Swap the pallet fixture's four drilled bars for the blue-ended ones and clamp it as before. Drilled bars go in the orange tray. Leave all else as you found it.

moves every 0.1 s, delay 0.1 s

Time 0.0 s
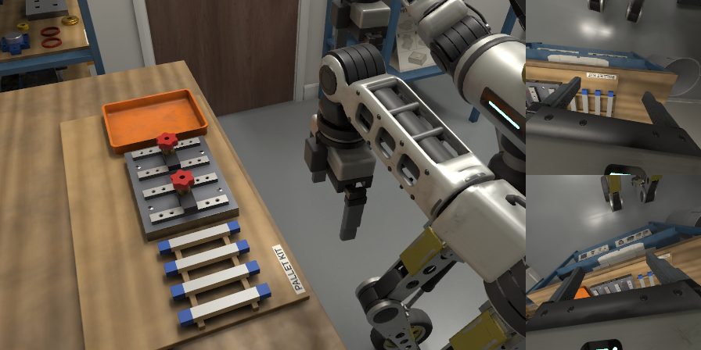C542 R539597428500600500524500403110e552555498 L526618367500600500524500403110e562578306

hold
B500500497
B500500490
B500500479
B500500469
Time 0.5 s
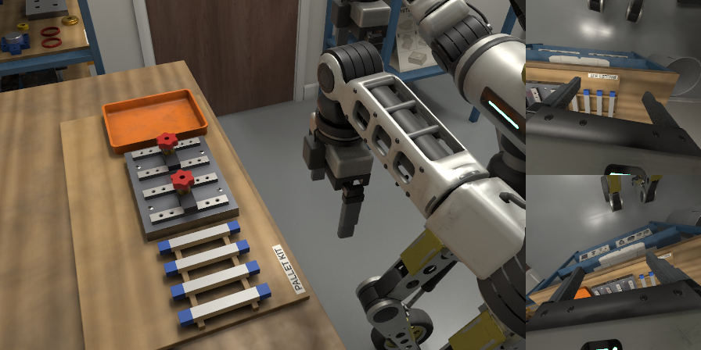C542 R540597430500600500522500403110e553555499 L526618368500600500522500403110e561578306

R500500501 L500500501 B500500459
B500500450
B500500442
L500500501 B500500436
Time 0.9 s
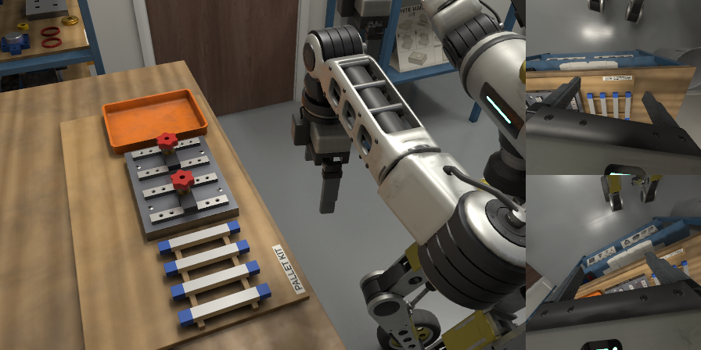C542 R544597441500600500509500400110e565555506 L522618382500600500509500400110e550578314

B500500430
B500500426
R501500501 B500500423
B500500421
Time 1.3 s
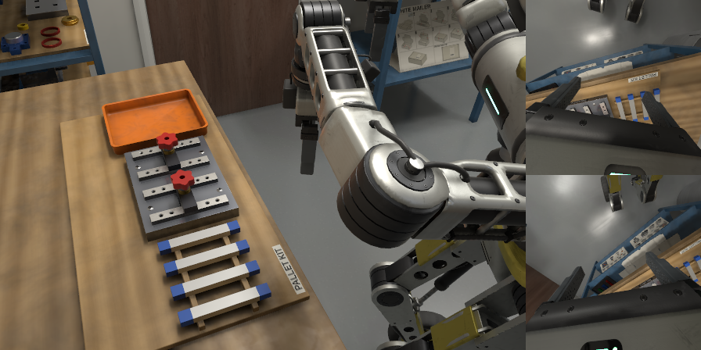C542 R554597456500600500488500401110e588555516 L520618404500600500487500401110e533578331

B500500421
B500500422
B500500425
B500500429
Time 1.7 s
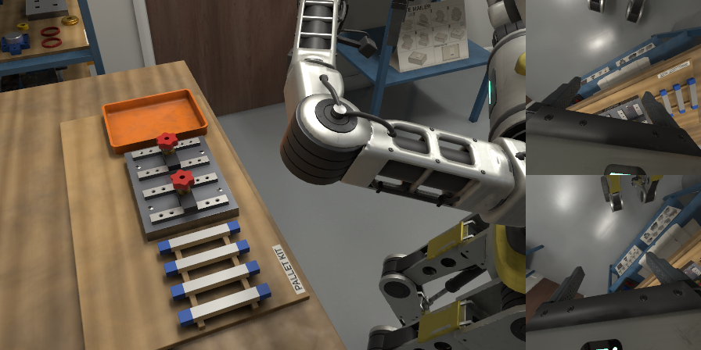C542 R569597471500600500464500407110e616555520 L523618428500600500464500407110e518578354

B500500435
B500500441
R499500499 B500500449
B500500458
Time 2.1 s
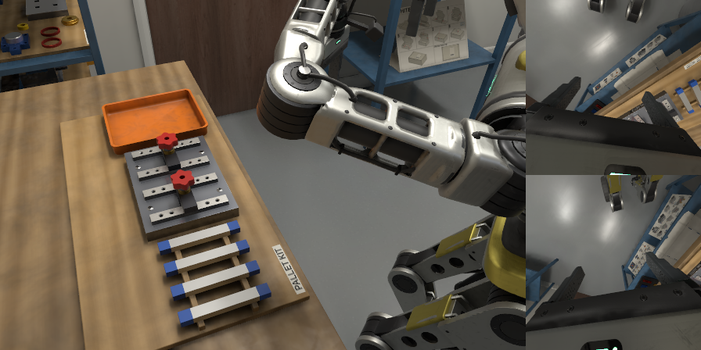C542 R583597479500600500447500415110e640555519 L530618446500600500447500415110e511578376

B500500467
L499500499 B500500477
B500500487
R499500500 L499500499 B503500496
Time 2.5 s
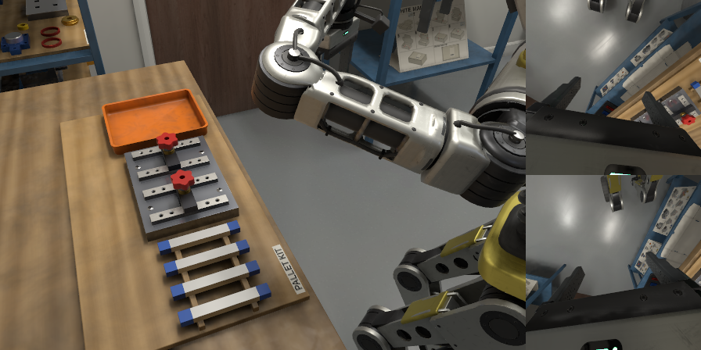C542 R590597482500600500439500420110e652555516 L534618454500600500439500421110e508578388

B512500500
B526500501
B540500500
B550500499
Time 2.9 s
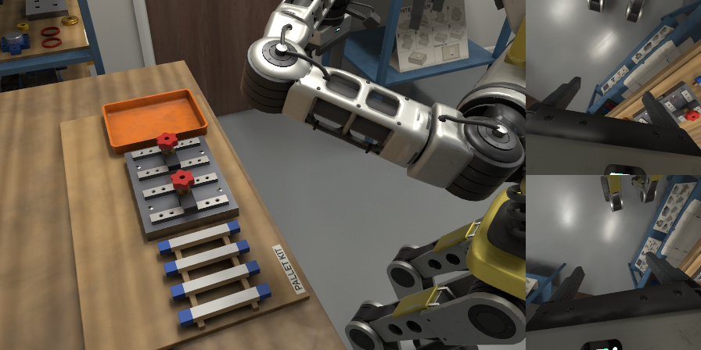C542 R585597487500600500439500420110e649555519 L528618458499600500439500421110e504578391

B557500499
B560500500
B559500500
B554500500
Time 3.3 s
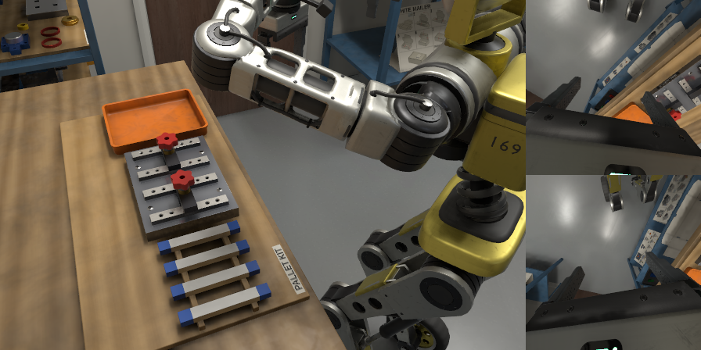C542 R564597502500600500439500421110e630555534 L508618474500600500439500421110e485578406

B545500499
B534500500
B520500500
B507500501
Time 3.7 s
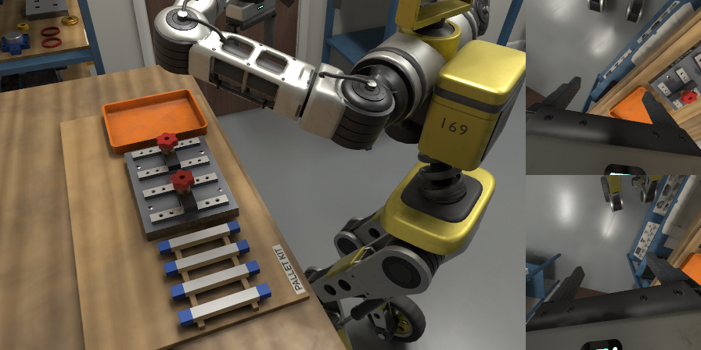C542 R550597514501600500439500421110e614555546 L493618485500600500439500421110e469578419

B500500508
B498500520
B499500533
B501500544
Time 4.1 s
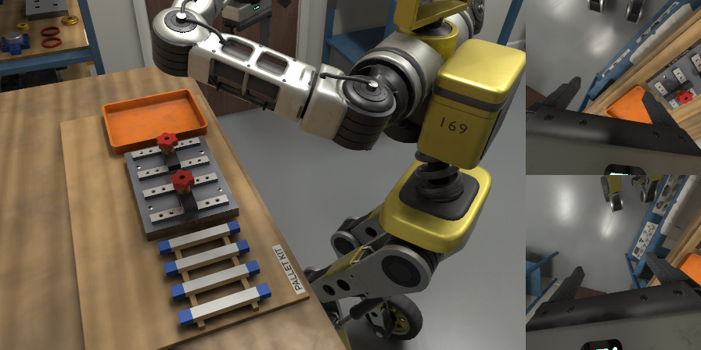C542 R547597512500600500442500418110e609555548 L491618482500600500442500418110e468578416

R499500499 L499500499 B501500553
B501500562
L500500499 B500500569
B500500573
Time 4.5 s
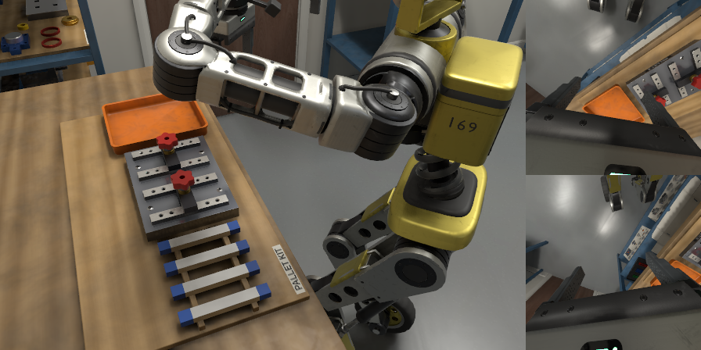C542 R533597505500600500457500410110e591555551 L484618466500600500457500410110e472578399

B500500575
B500500576
B500500574
B500500570
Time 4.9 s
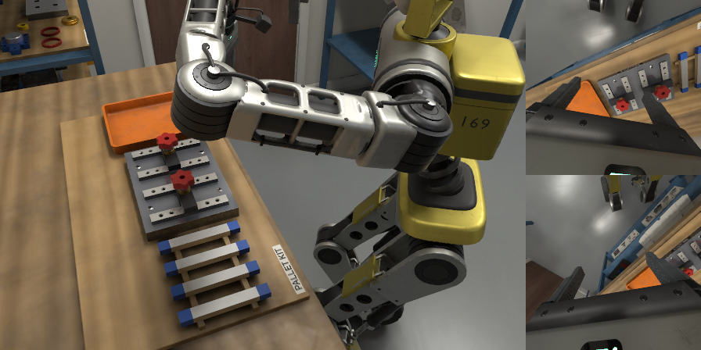C542 R516597491500600500482500402110e557555549 L479618440500600500482500402110e486578370

B500500564
B500500556
B500500546
B500500535
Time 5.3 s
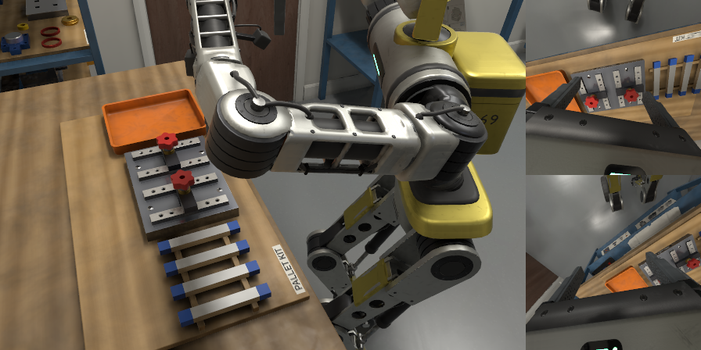C542 R508597479500600500499500400110e537555543 L479618423500600500499500400110e499578355

B500500524
R500500501 L500500501 B500500512
hold
hold
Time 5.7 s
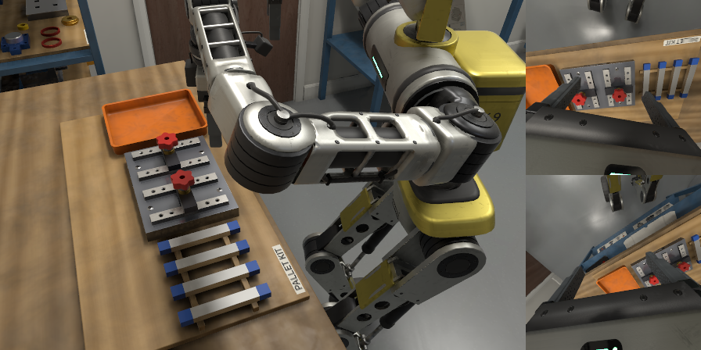C542 R506597476500600500504500400110e532555541 L480618418500600500503500400110e502578351

hold
L500500500
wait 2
R491503494500516500460 L503500492500486500460
R481507487500533500460 L505502483500470500460
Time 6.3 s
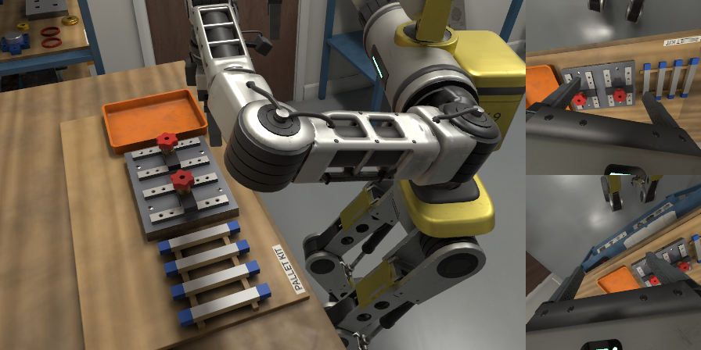C542 R506597476500600500504500400110e533555542 L480618418500600500503500400110e502578351

R473512481500545500463e488486479 L507505475500460499460
R467517478500551500500e487484474 L509507472500454499461
R465519477500554500500e484485470 L510508470500451500500
R465520476499555500500e482487467 L510509469500451500500
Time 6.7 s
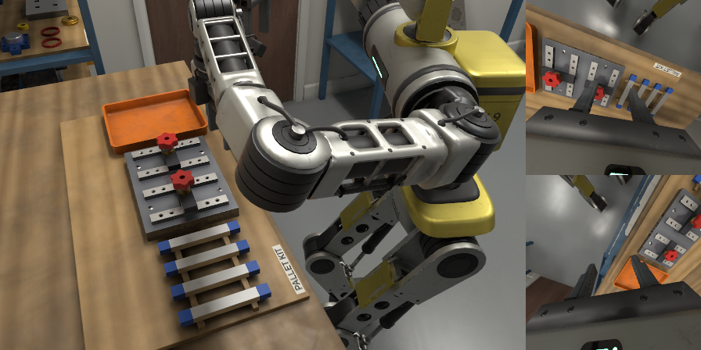C542 R495602469501600500444501417062e527550533 L483620409500600500556500417039e507578342

R465520476500555501500e482489465 L510509469500451500500
R465521476500555501500e482492463 L510510469500451500500
R464522476500555501500e482495461 L510510469500451500500
R464521476499555501500e478505465 L510510470500451499500
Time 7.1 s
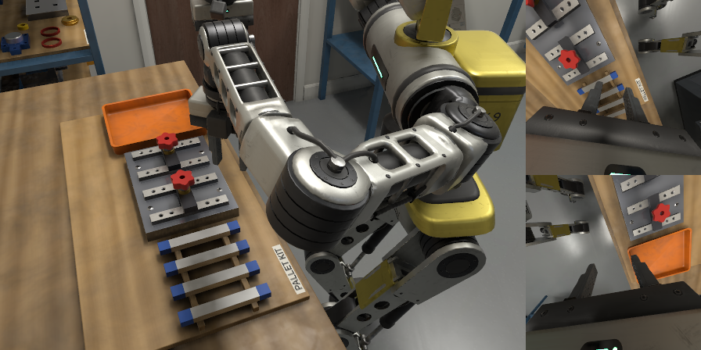C542 R480611458501600500401501485062e519545517 L488624395500600500597500477038e516578329

R464521477499554500500e474515470 L510511469500451499500
R464523477500554500500e474518469 L510511469499451500500
R465523476500555500500e475521468 L510510470499451500500
R466523476500554501500e477525470 L510511470500451499500
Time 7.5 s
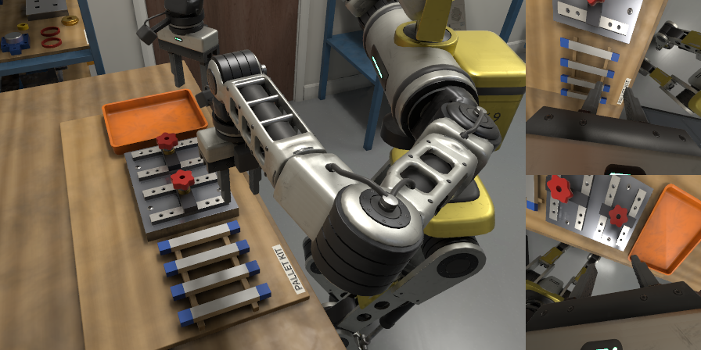C542 R462622447501600500429500570062e506552499 L493629380500600500582500557038e530582316

R471522480500548501500e481525474 L509511469500451499500
R478520485500539500500 L510511469499451500500
R487518492500523500500 L511512470499451500500
R496517497e494513501 L510513470500452500500
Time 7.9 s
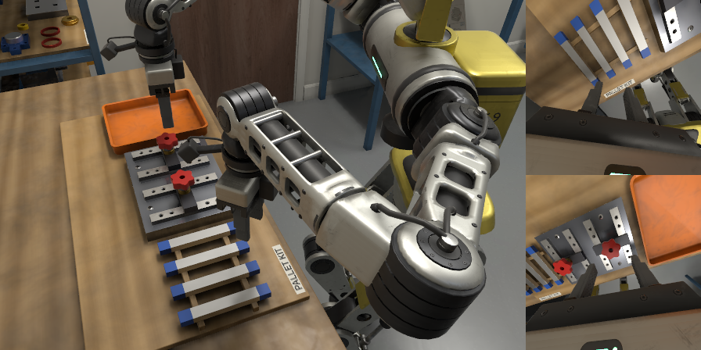C542 R451630439501600500482500598062e500560490 L496634368500600500531500595038e539585310

R500513500e495511506 L508512474500458500500
R500508500 L506510481500466499500
R500504500 L503506490499480499500
L501502497499493500500
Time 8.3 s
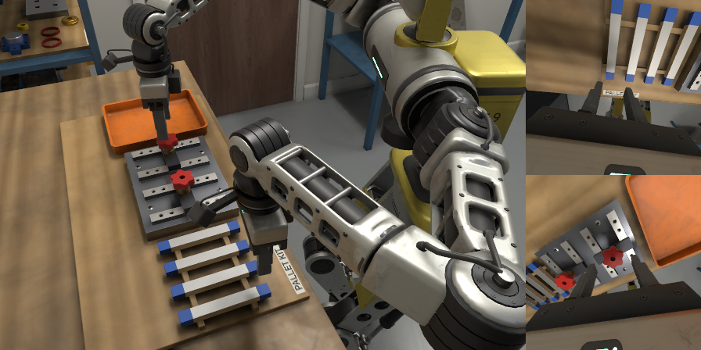C542 R450636439501600500489500599062e498564490 L500639357500600501469499595038e551590306

L500500500
hold
R500502499
R500514500
